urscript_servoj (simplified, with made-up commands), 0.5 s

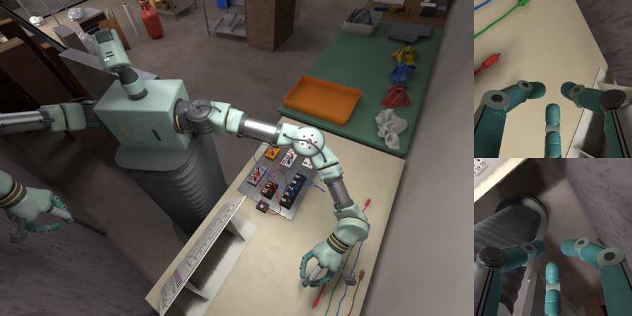R joints 126 30 -104 104 -93 106 -54, 437 -119 401, 0 0 -100, 0 -100 0, 23, tips 0 -19 146, 17 9 147, -17 10 147. L joints 81 81 -116 58 -30 63 -116, 469 604 133, 59 -47 -65, 53 -39 76, 21, tips 0 19 147, 16 -9 146, -16 -9 146. Torso joints 438. Base. Camera 577 469 947, -57 -16 -80, -14 99 -10
right: servoj([2.2029, 0.5265, -1.8142, 1.8220, -1.6162, 1.8529, -0.9375])
right: rq_move(214)
right: set_thumb([0.000, -0.019, 0.146])
right: set_index([0.017, 0.009, 0.147])
right: set_middle([-0.017, 0.010, 0.147])
left: servoj([1.4200, 1.4191, -2.0175, 1.0188, -0.5187, 1.1013, -2.0220])
left: rq_move(217)
left: set_thumb([0.000, 0.019, 0.147])
left: set_index([0.016, -0.009, 0.146])
left: set_middle([-0.016, -0.009, 0.146])
set_torso([0.438])
set_base([0.000, 0.000, 0.0000])

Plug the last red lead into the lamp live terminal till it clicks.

left: servoj([0.9160, 1.3175, -1.8693, 0.8709, 0.3313, 0.9115, -2.4050])
left: set_index([0.016, -0.009, 0.147])
set_base([0.000, 0.000, -0.0005])
